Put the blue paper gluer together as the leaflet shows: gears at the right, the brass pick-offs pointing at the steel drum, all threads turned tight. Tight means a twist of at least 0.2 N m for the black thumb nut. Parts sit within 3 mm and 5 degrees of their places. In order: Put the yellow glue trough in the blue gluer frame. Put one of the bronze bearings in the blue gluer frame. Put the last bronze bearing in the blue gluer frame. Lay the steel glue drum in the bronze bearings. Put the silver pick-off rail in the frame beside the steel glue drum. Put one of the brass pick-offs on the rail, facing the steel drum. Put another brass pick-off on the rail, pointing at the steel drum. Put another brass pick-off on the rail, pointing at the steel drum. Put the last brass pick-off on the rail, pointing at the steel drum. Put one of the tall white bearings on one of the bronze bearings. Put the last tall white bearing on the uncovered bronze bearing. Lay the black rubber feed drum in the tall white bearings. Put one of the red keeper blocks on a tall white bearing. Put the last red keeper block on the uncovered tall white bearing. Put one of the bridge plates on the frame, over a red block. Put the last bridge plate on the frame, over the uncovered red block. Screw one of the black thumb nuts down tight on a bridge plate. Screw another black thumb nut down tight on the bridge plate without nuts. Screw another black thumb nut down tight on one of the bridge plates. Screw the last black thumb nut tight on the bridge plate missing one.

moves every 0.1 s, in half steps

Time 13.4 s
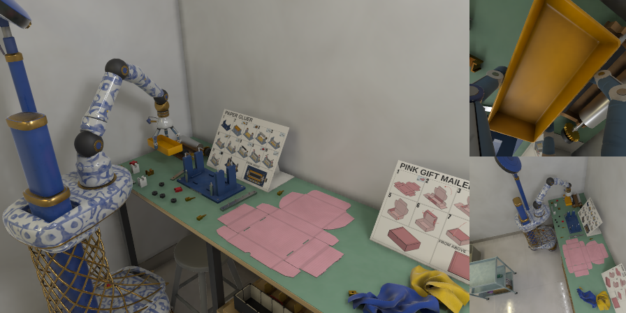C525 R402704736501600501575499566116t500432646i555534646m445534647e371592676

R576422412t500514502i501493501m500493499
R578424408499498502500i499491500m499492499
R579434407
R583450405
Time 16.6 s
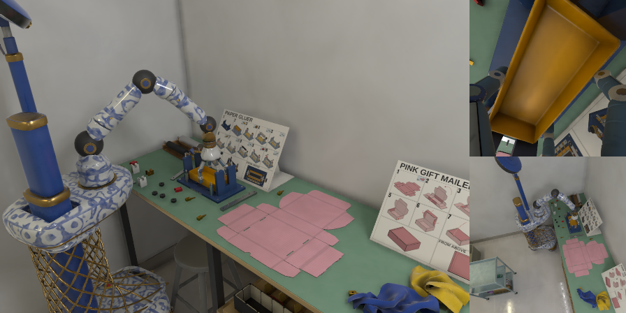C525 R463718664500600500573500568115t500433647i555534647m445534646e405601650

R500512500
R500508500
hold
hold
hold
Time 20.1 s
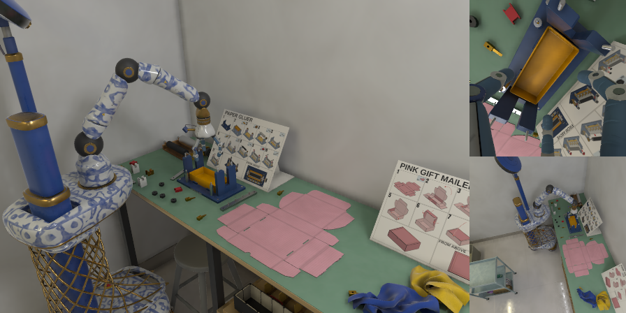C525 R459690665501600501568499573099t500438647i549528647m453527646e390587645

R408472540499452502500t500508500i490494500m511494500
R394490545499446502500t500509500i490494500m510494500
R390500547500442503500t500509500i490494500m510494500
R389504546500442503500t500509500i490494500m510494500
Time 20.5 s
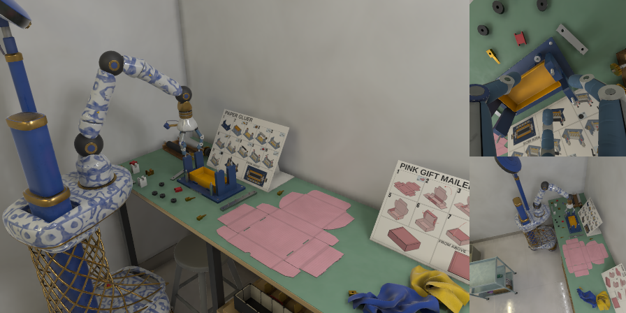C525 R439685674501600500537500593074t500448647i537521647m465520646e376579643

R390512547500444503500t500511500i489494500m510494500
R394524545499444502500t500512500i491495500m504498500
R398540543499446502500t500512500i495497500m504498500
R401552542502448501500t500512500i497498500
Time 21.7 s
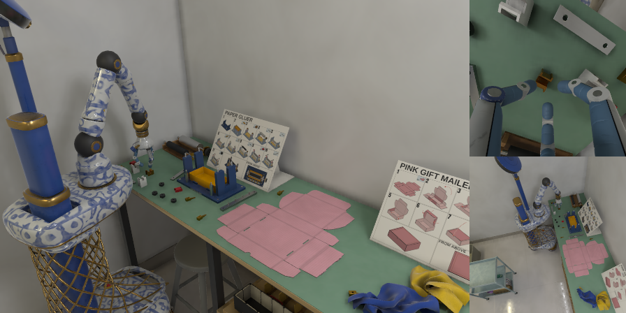C525 R381716699500600499437501577037t500473646i523513646m477513646e369583661

R498514499
hold
hold
hold
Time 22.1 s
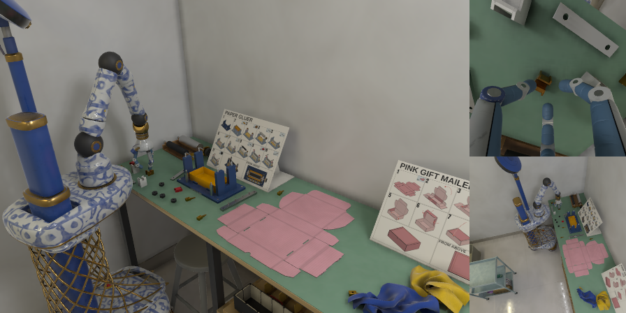C525 R380718699500600500436500577039t500472646i524514646m476514646e370583662

hold
R502500501
hold
R502498501
hold
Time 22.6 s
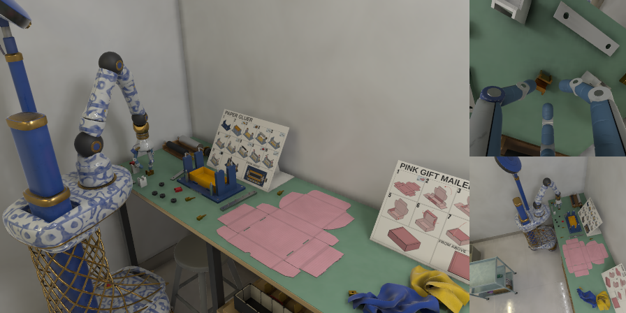C525 R381718699500600500436500577039t500472646i524514646m476514646e370583662

hold
hold
Rt500492500i494497500m506497500
R500500500
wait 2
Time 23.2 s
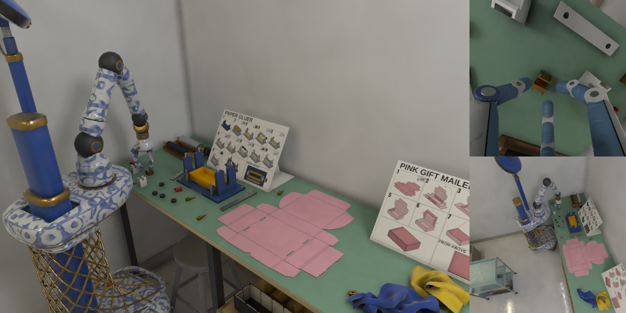C525 R381718699500600500436500577037t500465646i519511646m481511646e370583662

hold
hold
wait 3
R502508501500502500500
R502516501
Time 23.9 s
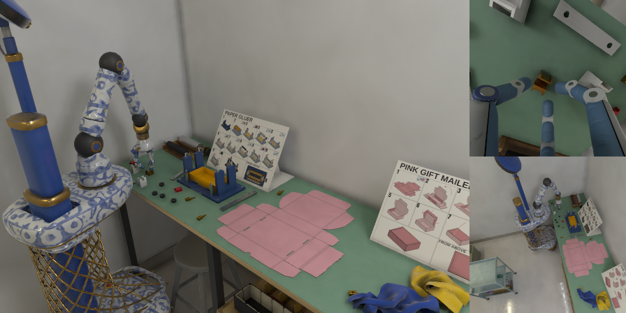C525 R381719699500600500437500577036t500464646i518511646m482511646e371584663

R499528502
R500536500500500497500
R500528500
R500514500
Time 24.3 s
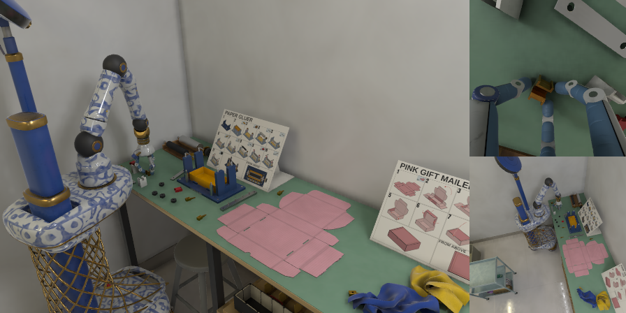C525 R381725700500600500437500577036t500464646i518511646m482511646e372587669

hold
R500502500
hold
hold
Rt500504501i498498501m502498501
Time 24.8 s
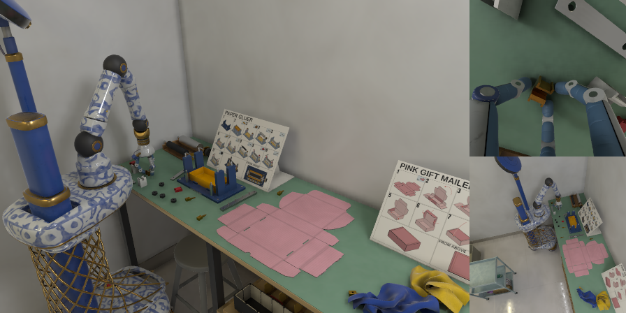C525 R381725699501600500437500577036t500464646i518511646m482511646e372588669

hold
Rt500505500i498498500m502498500
Rt500506499i497499500m503499500
Ri497499500m503499500
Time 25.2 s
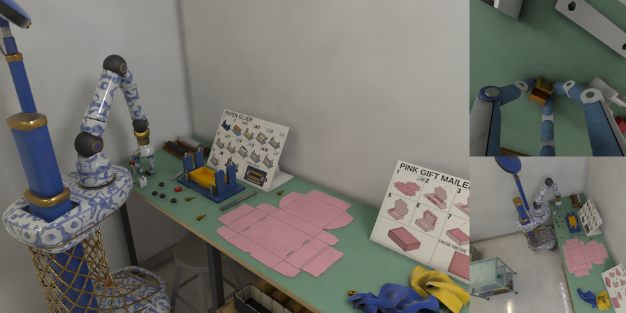C525 R381725699501600500437500577029t500470647i516509647m484509647e372588669

Rt500505499i497499500m503499500
Rt500505500i498498500m502498500
Ri498498500
Rt500505500i498497500m502497500
Rt500506499m501496500
Rt500507498i499496500
R500500500t500506497i499495500m501495500
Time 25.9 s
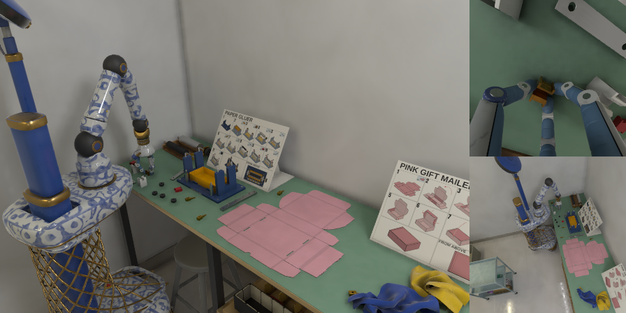C525 R381725699501600500437500577024t500473648i514509648m486509648e372588669

R500498500t500505498
R506490499
R512476497
R533454492
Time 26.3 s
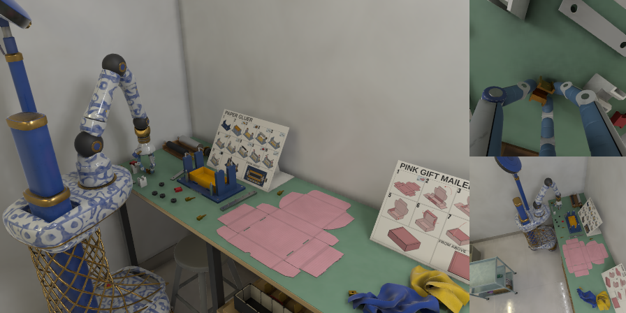C525 R382723699501600500437500577024t500472647i514508649m486508649e372586667

R557436486502498501500
R578426480500496503500
R591422477
R595422477500498500500
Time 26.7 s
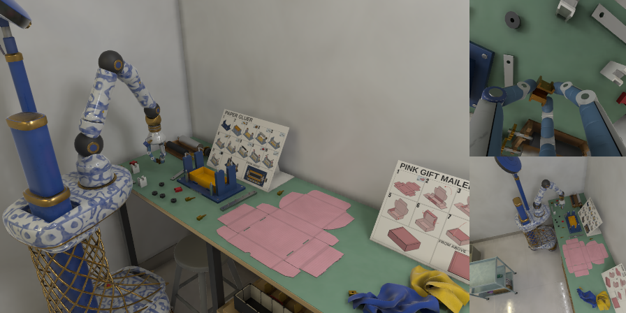C525 R398708695500600500435500576024t500472648i514508649m486508649e374580652

R598422477500496500500
R598422477
R599426475498498499500
R602442475498496499500
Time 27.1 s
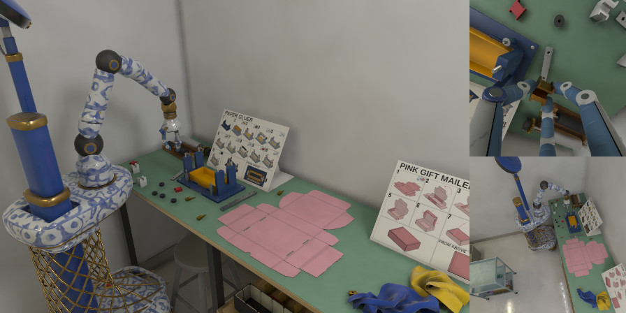C525 R421689689500600500433500575024t500472648i514508649m486508649e374578643

R601460476500496500500
R587492479
R566516483500498497500
R536526491
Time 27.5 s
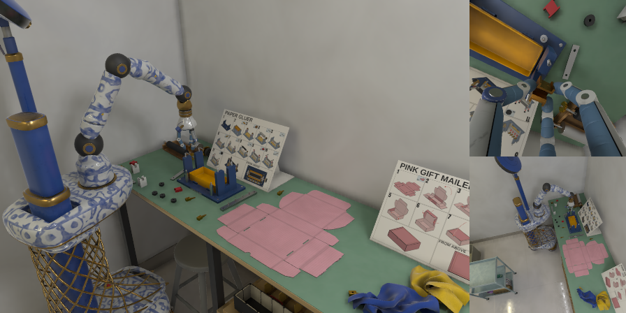C525 R438688685500600500432500573024t500472648i514508649m486508649e383582642

R512524497
R503514500
R500504500
hold
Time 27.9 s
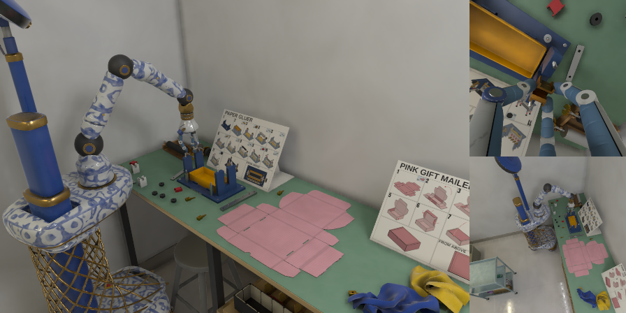C525 R439691684500600500432500573024t500472648i514508649m486508649e385583643

hold
hold
hold
R501502498504500505500
R502504497507500507500
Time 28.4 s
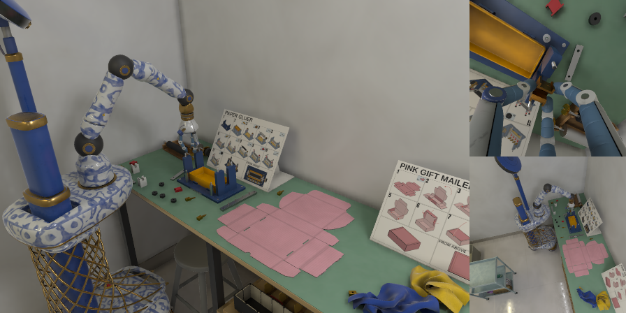C525 R439691684498600502432498573024t500472648i514508649m486508649e386584643

R504506495
R500506500
R500510500
R500514500
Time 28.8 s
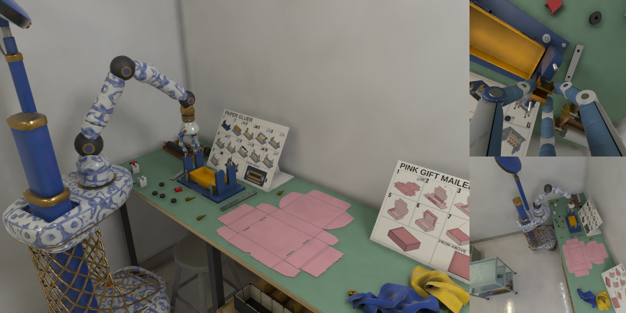C525 R439694684497600503432496573024t500472648i514508649m486508649e387584642

R500520500
R500526500
R500540500
R500554500
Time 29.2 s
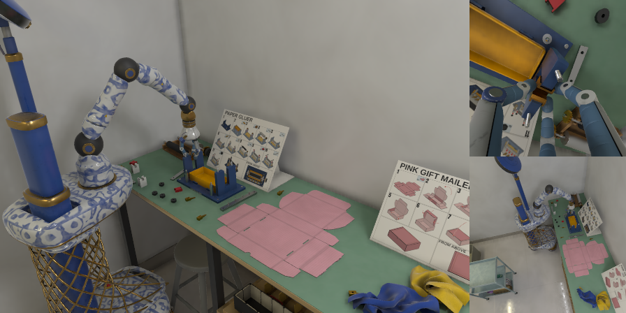C525 R439701684497600503432496573024t500472648i514508649m486508649e390587643

R498560499
R498558499
R500546500
R500530500
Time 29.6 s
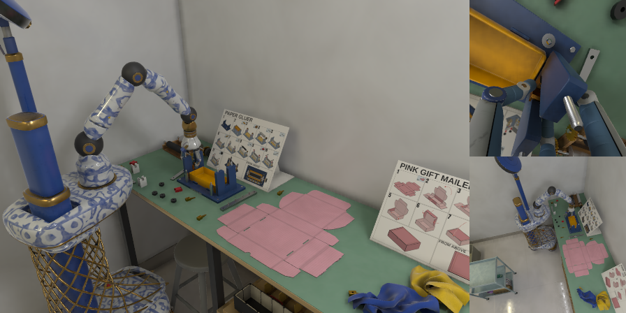C525 R439712684497600503432496573024t500472648i514508649m486508649e396592646

R498514499
hold
hold
Rt500495499i502501500m498501500
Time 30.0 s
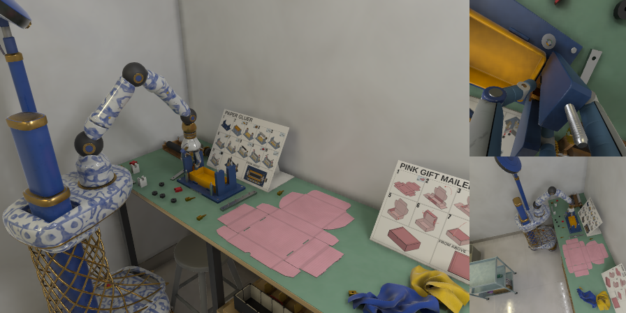C525 R439713684497600503432496573024t500472647i514508649m486508649e397592647

Rt500497499i503502500m497502500
Rt500497499
Rt500495500
Rt500493500i500500501m500500501
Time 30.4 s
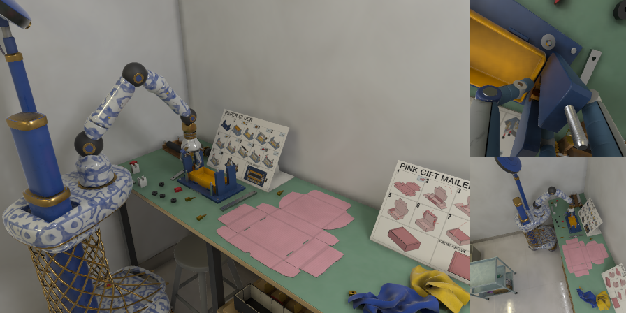C525 R439713684497600503432496573032t500466646i517509649m483509649e397592647

Rt500495500i501500499m499500499
Rt500499501i503502500m498502500
Rt500501501i502502500
Rt500501500i502502500m498502500
Ri502501499m498501499
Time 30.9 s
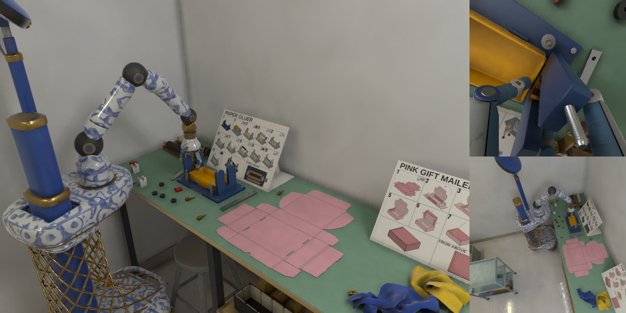C525 R439713684497600503432496573037t500464647i519511649m481511649e397592647

hold
Ri501500499m499500499
R500498500i499499498m501499498
R500488500
R500472500
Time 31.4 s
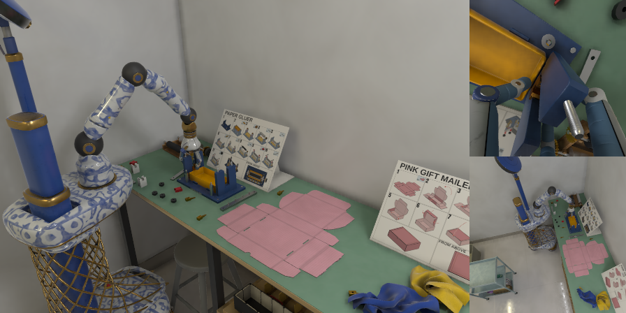C525 R439712684497600503432496573036t500464647i518510646m482510646e396592646

R500452500
R500434500
R502422501
R499420502
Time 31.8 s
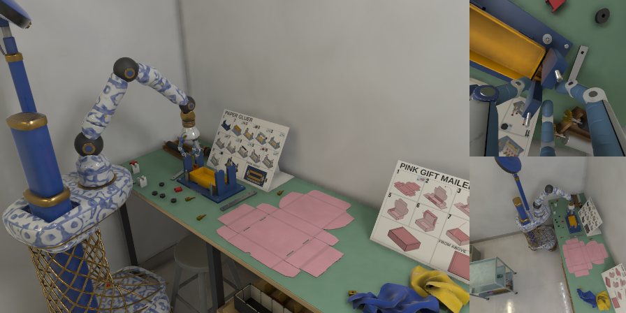C525 R439697684498600503432496573036t500464647i518510646m482510646e390586643

R484428506
R466440510
R433462518
R403488529
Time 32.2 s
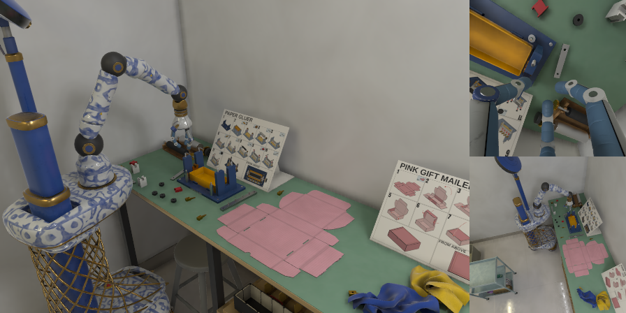C525 R428686687498600503432496573036t500464647i518510646m482510646e380580641

R382512534497500500500
R374528535
R371538535
R371540535500500500500
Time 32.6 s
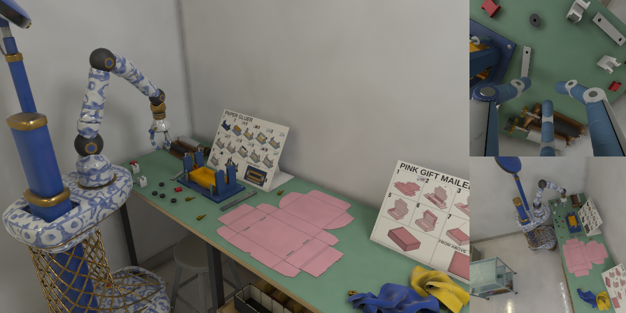C525 R401693695499600502432498573036t500464647i518510646m482510646e369576643

R372542534
R372542534497500500500
R374544535
R374544535
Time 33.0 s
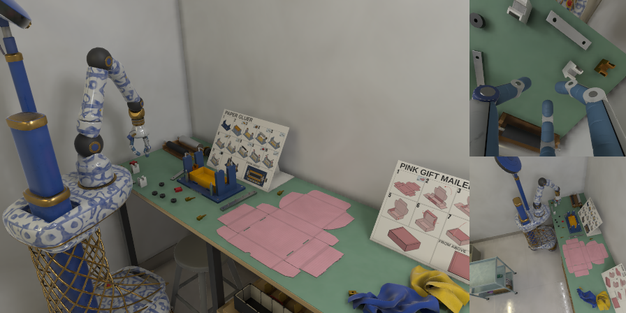C525 R374702702499600501432499573036t500464647i518510646m482510646e364577650

R374544535500500500500
R376544536
R383548532500498500500
R401548528
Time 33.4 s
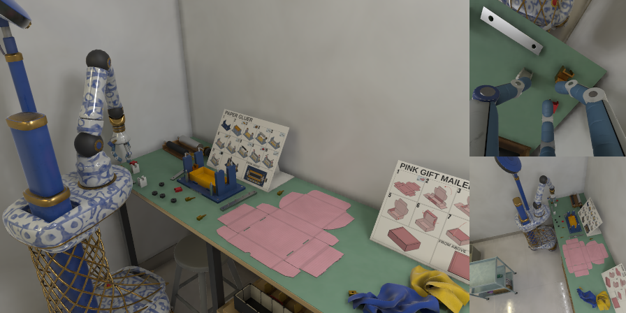C525 R348712710500600500432500573036t500464647i518510646m482510646e358581664

R432542520
R460532511
R485516504
hold
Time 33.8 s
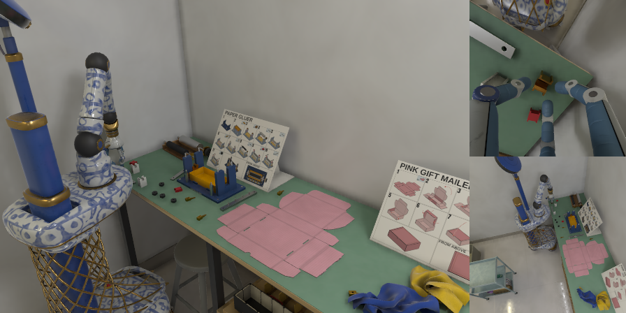C525 R341718712500600500432500573036t500464647i518510646m482510646e353585673

R500500500500500500500
hold
hold
R500506503
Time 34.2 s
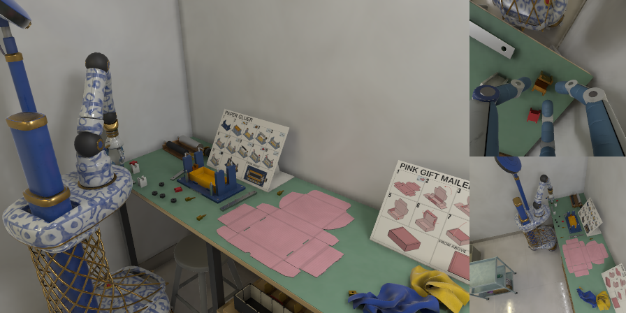C525 R341718712500600500432500573036t500464647i518510646m482510646e353585673

R500514507
R501528506
R502534501
R501528498
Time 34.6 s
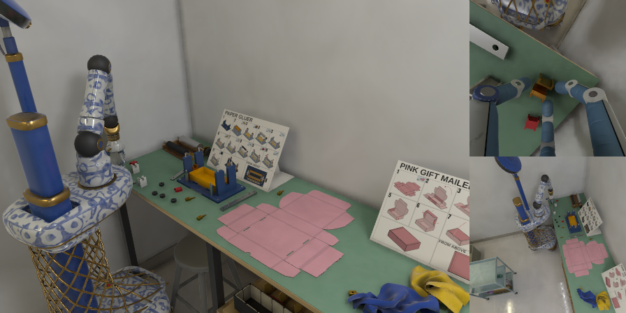C525 R341724713500600500432500573036t500464647i518510646m482510646e353589677

R498514499
R500504500
hold
R500500500
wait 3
Rt500505500i497499500m503499500
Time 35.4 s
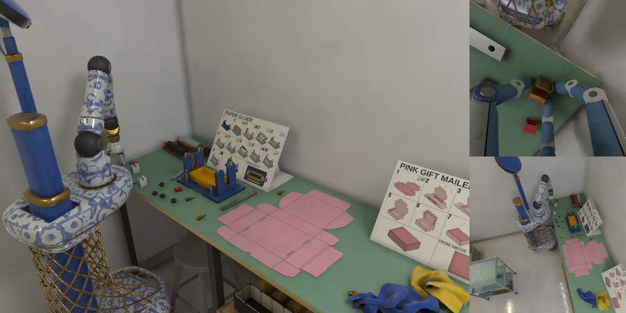C525 R341725713500600500432500573036t500464647i518510646m482510646e352590679

hold
Rt500505500
Rt500505500i498498500m502498500
Rt500505500i498498500m502498500
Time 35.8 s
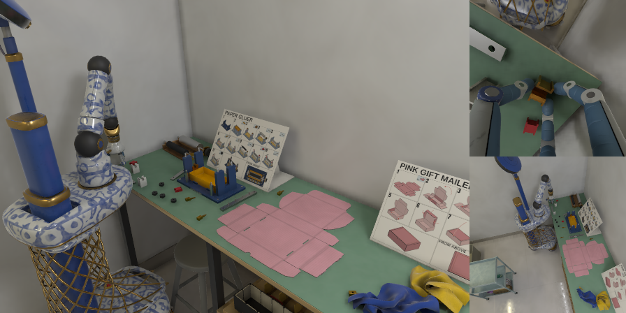C525 R341725713500600500432500573029t500469647i516509646m484509646e352590679

Rt500505500i498498500m502498500
Rt500506499i497499500m503498500
Rt500507499
Rt500507498m502498500
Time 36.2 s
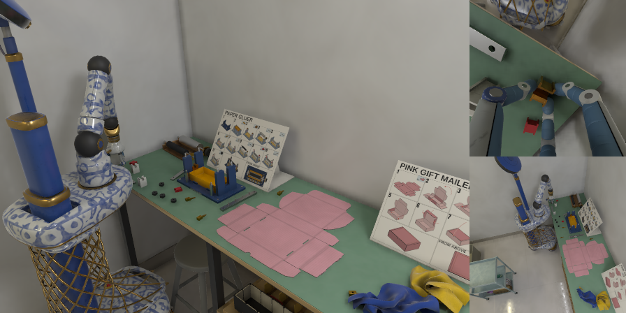C525 R341725713500600500432500573024t500473647i514509647m486509647e352590679

Rt500507497i498497500m502497500
Ri499496500
Ri500494500m501496500
Rt500505498i500494500m500495500
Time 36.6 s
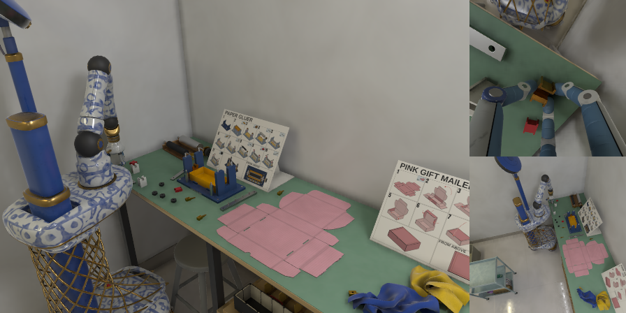C525 R341725713500600500432500573024t500473647i514509648m486509648e352590679

hold
R501494498
R505480496500502500500
R516456492500510500500
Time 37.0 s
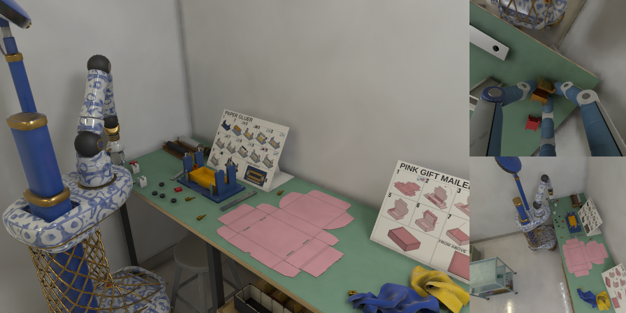C525 R341722712500600500433500574024t500473647i514508649m486508649e353588677

R534432483500522500500
R558424470500538500500
R586432456499554502500
R605444447499566502500
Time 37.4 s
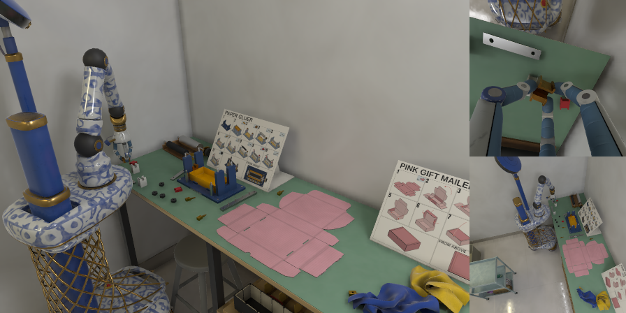C525 R356707705499600501460499591024t500473647i514508649m486508649e356579660

R614456441498574499500
R618462439498576499500
R620462439498576499500
R620462439498576499500
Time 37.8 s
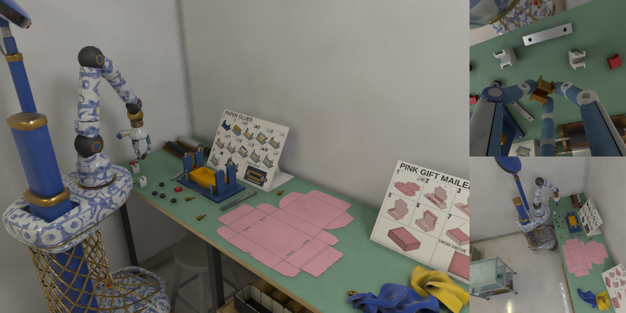C525 R381699691499600501515499599024t500473647i514508649m486508649e357574646

R620462439498576499500
R622462437498576499500
R622462437497576500500
R622462437496576499500
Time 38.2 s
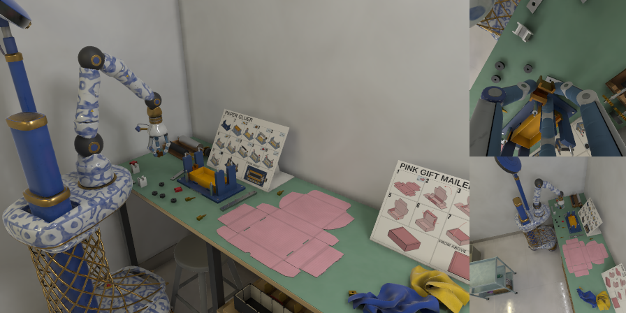C525 R407691678499600501565500576024t500473647i514508649m486508649e360573640

R622464437497578498500
R622472437498578499500
R624478437498578499500
R624488437497578498500
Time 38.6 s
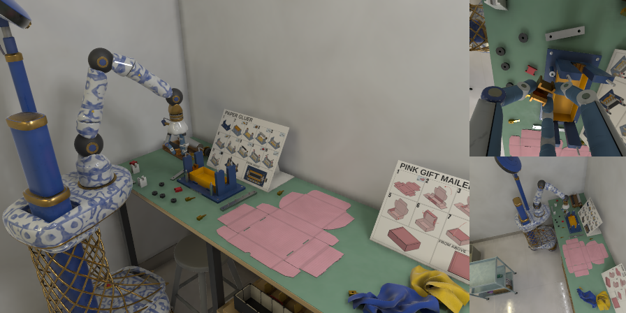C525 R432685664499600501596501527024t500473647i514508649m486508649e369576640

R625494435497580498500
R625498435497580498500
R625500435498578499500
R624502437500578497500
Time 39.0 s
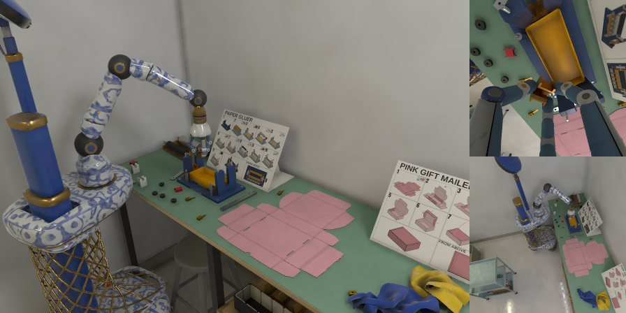C525 R459684650499600501595502469024t500473647i514508649m486508649e385584644

R624504437498578496500
R610510443498568496500
R587522454500554497500
R557528469500536497500
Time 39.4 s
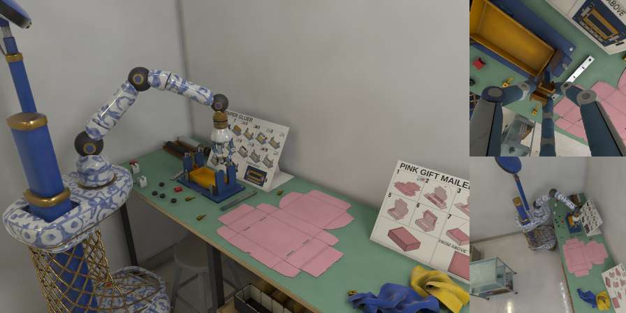C525 R480687639499600501571501430024t500473647i514508649m486508649e402597644

R528530485498518499500
R510522497
hold
hold
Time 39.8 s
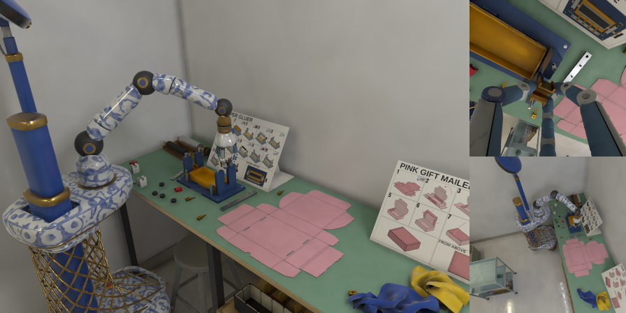C525 R482691638499600500568500427024t500473647i514508649m486508649e406601644

hold
R497500500496500492500
R493502500494500488500
R493500500494500491500
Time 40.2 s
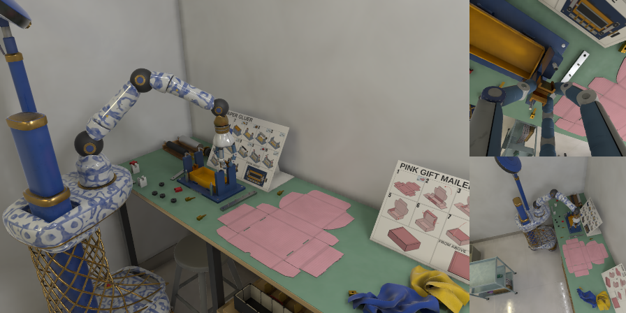C525 R481691638505600497568495427024t500473647i514508649m486508649e404599646

R498502499498500496500
R500506500
R500506500
R500510500
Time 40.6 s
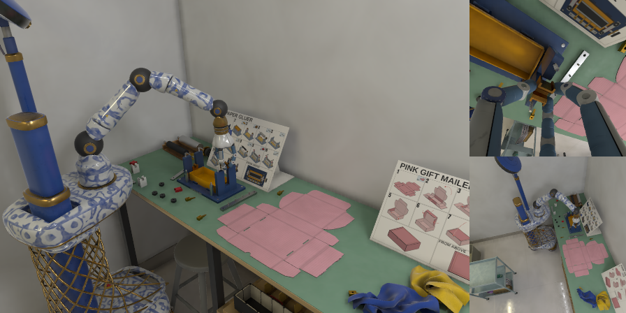C525 R481692638506600497568494427024t500473647i514508649m486508649e403598646

R500514500
R500520500
R500526500
R498540499
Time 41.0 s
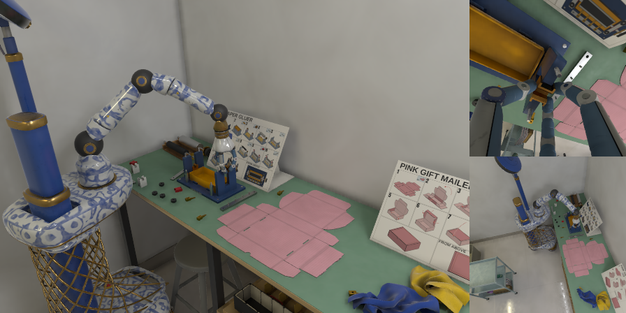C525 R481697638506600497568494427024t500473647i514508649m486508649e405600647

R498554499
R500560500
R500558500
R500546500
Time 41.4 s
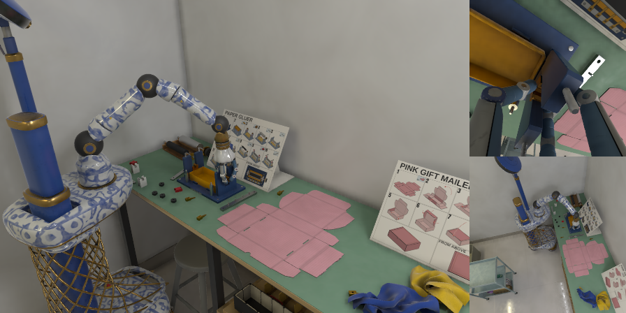C525 R481711638505600497568494427024t500472647i514508649m486508649e409605647

R500530500
R497514500
hold
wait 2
R500502500t500503499i500498500m500498500
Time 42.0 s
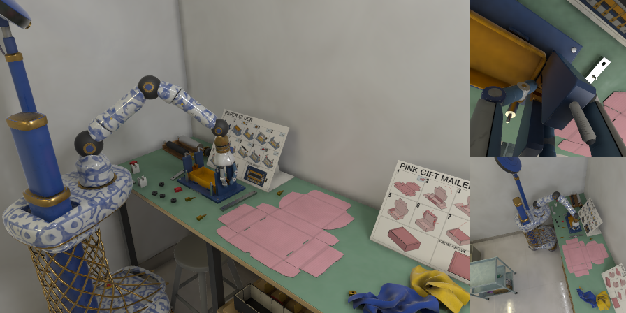C525 R481713638506600497568494427024t500473647i514508649m486508649e410606647

R500504500t500501500i499500500m501500500
Rt500499500i501500500m499500500
Rt500498500i502500500m498501500
Rt500497500i503501500m497501500
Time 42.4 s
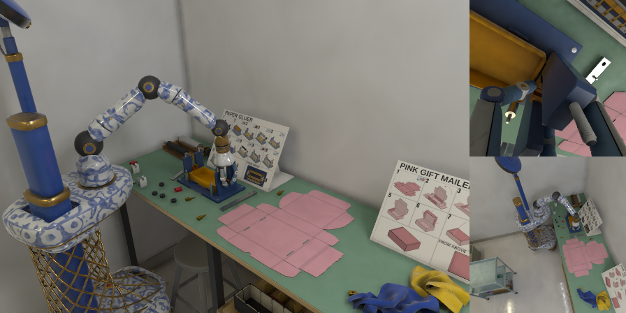C525 R481713638506600497568494427026t500472646i515509649m485510649e410607647

Rt500496501i504501500m496501500
Rt500489500i511505498m489505498
Rt500481501i516508498m484508498
Rt500474499i518510498m482510498
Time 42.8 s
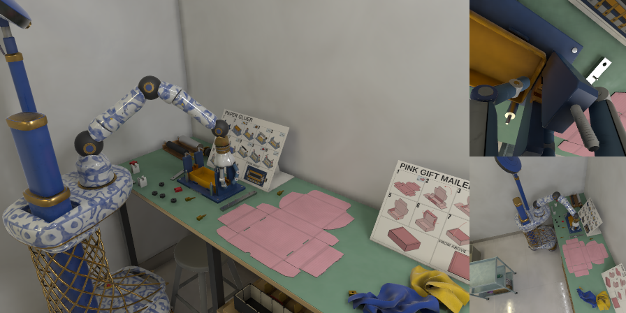C525 R481714638506600497568494427052t500458647i526515647m474515647e410607647

Rt500482500i517510499m483510499
Rt500486500i516510500m484509500
Rt500494501
Rt500499500
